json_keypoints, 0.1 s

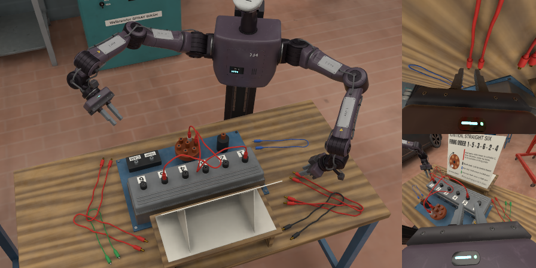R 562 -475 371, 42 73 -54, 86 -50 0, 23. L 477 297 44, -27 -49 -83, 88 -48 0, 25. Base. Camera 1642 -45 1590, -65 -6 -76, -11 99 1
{"right": {"points": [511.3, -561.8, 436.0, 543.3, -463.9, 370.8, 580.8, -485.6, 371.0]}, "left": {"points": [508.8, 355.7, 143.3, 496.7, 286.3, 43.6, 456.8, 308.0, 43.6]}, "base": [0.0, 0.0, 0.000]}

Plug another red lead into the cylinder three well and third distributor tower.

{"right": {"points": [511.4, -561.8, 435.9, 543.4, -463.8, 370.8, 580.9, -485.6, 370.9]}, "left": {"points": [505.7, 357.5, 120.1, 493.7, 284.7, 22.7, 453.3, 305.4, 22.8]}}
